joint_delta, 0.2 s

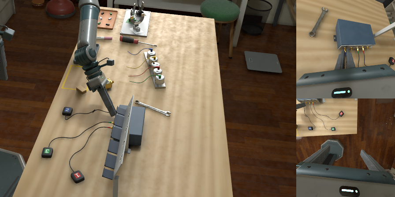R joints 121 56 -94 124 -63 98 -110, 445 -272 390, 0 0 -100, 0 -100 0, 128. L joints 82 40 -113 108 -147 45 -65, 681 145 34, 56 -26 -78, 17 -89 42, 7. Torso joints 735. Camera 1087 -1056 1136, -17 76 -63, 96 27 8

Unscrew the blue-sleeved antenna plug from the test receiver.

R500500500500500501500500 L496506504502498493503515
